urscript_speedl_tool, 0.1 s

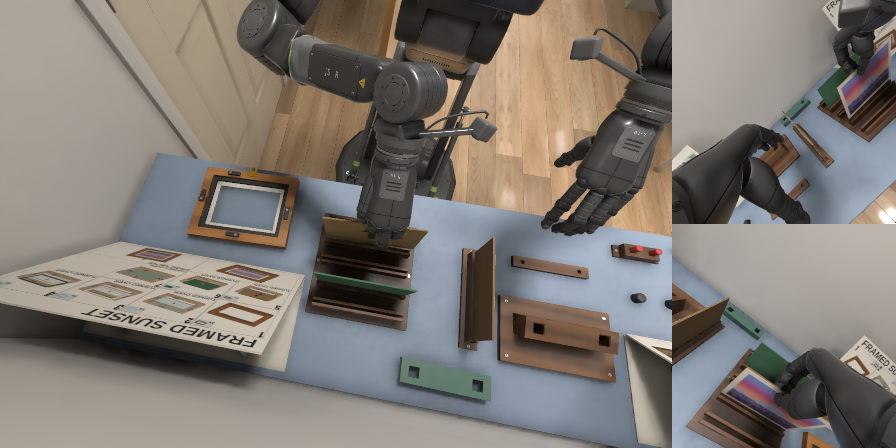R 92 508 186, 0 100 0, -17 0 -99, 0, tips 15 41 124, 24 54 125, 6 55 125, -10 40 60, -21 39 54. L 355 454 225, 0 100 0, 35 0 94, 96, tips 15 12 123, 21 -106 124, 4 -106 125, -13 -107 122, -28 -104 102. Base. Camera 1446, 1 94 35, 100 -1 0

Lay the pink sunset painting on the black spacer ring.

speedl(in_tool([-0.134, -0.012, -0.149, 0.02, 0.03, 0.13]), a=5) # right
rq_move(255) # right
set_thumb([0.000, 0.000, 0.000]) # right
set_index([0.000, 0.000, 0.000]) # right
set_middle([0.000, 0.000, 0.000]) # right
set_ring([0.001, 0.008, -0.017]) # right
set_little([0.001, -0.002, -0.013]) # right
speedl(in_tool([0.000, 0.000, 0.000, 0.00, 0.00, 0.00]), a=5) # left
rq_move(0) # left
set_thumb([0.000, 0.000, 0.000]) # left
set_index([0.000, 0.000, 0.000]) # left
set_middle([0.000, 0.000, 0.000]) # left
set_ring([0.000, 0.000, 0.000]) # left
set_little([0.000, 0.000, 0.000]) # left
set_base([0.000, 0.000, 0.00])
